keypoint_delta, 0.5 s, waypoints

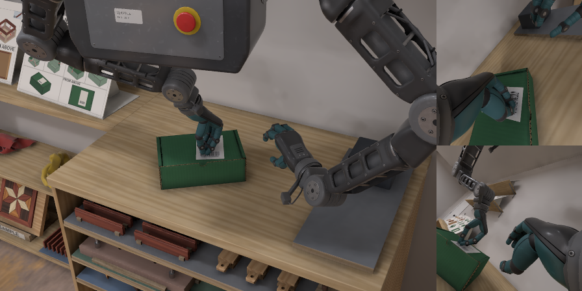R 118 751 1154, -34 53 78, -21 -85 48, 40, tips 15 19 124, 21 74 125, 4 74 125, -13 75 122. L -52 809 1239, -17 98 -13, -77 -21 -61, 0, tips 13 -40 123, 22 -49 123, 4 -50 124, -13 -51 122. Base. Camera 897, -1 54 84, 100 2 0

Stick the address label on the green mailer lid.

R528496514501503498499495502t500500500i500501500m500500500r500500500 L491478490502499498502499498t501499500i500495502m500498501r500499500 B500500500
